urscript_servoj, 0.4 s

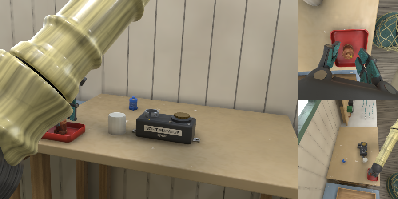R joints 145 34 31 118 -54 -58 -6, 642 -203 59, 0 1 -100, -81 58 1, 56. Torso joints 488. Base. Camera -311 -457 386, 96 -2 -26, -1 -100 4
servoj([2.5337, 0.6000, 0.5432, 2.0521, -0.9512, -1.0044, -0.0976])
rq_move(128)
set_torso([0.488])
set_base([0.000, 0.000, 0.0000])

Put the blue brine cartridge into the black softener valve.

servoj([2.5805, 0.6123, 0.5645, 1.9604, -0.8808, -1.1216, -0.1169])
rq_move(122)
set_base([0.000, 0.000, 0.0002])
